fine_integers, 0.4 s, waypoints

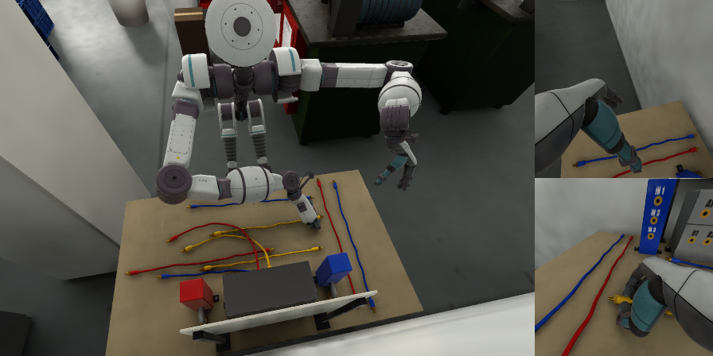R 635 242 0, 1 50 -87, 100 -2 0, 2, tips 24 40 132, 28 71 135, 9 54 91. L 662 472 281, 48 -37 -79, -1 -91 42, 119, tips 22 14 152, 30 -130 154, 6 -130 154. Base. Camera 1073 -98 1069, -54 13 -83, 19 98 3
63543,24237,45,-19487,-19119,-5223,163,2418,4045,13248,2790,7087,13464,874,5410,9073,66166,47206,28070,26300,1409,6789,11900,2151,1369,15189,2991,-12969,15357,582,-13021,15446,0,0,0

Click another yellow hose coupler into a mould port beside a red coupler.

63531,24348,1412,-19487,-19119,-5225,0,2711,6088,12338,3108,5289,12456,875,5395,8439,66170,47195,28077,26300,1409,6789,11900,2151,1369,15189,2992,-12967,15357,582,-13016,15447,-2,2,0
